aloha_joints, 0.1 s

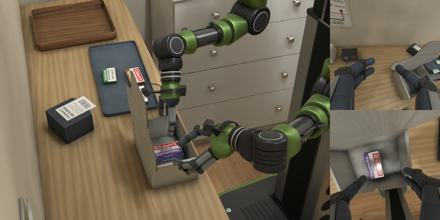R joints -15 -5 105 33 -76 117, 457 -63 124, 9 -2 -100, -25 -97 0, 80, tips 0 -49 145, 12 48 147, -12 48 146. L joints 26 -1 106 76 -105 41, 541 217 273, 70 -48 -52, -47 -87 17, 45, tips 0 32 145, 12 -30 147, -12 -30 147. Torso joints 758. Base. Camera 914 980 1114, -30 -71 -64, -91 41 -2
[0.454, -0.012, 1.853, 1.330, -1.838, 0.715, 0.35, 0.000, 0.032, 0.145, 0.012, -0.030, 0.147, -0.012, -0.030, 0.147, -0.265, -0.081, 1.832, 0.577, -1.332, 2.035, 0.63, 0.000, -0.049, 0.145, 0.012, 0.048, 0.147, -0.012, 0.048, 0.146, 0.758, 0.000, 0.000, 0.000]

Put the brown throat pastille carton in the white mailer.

[0.454, -0.011, 1.852, 1.329, -1.838, 0.715, 0.36, 0.000, 0.032, 0.145, 0.012, -0.031, 0.147, -0.012, -0.031, 0.147, -0.099, -0.175, 1.959, 0.555, -1.337, 2.112, 0.64, 0.000, -0.049, 0.145, 0.012, 0.049, 0.147, -0.012, 0.049, 0.146, 0.758, 0.000, 0.000, 0.000]
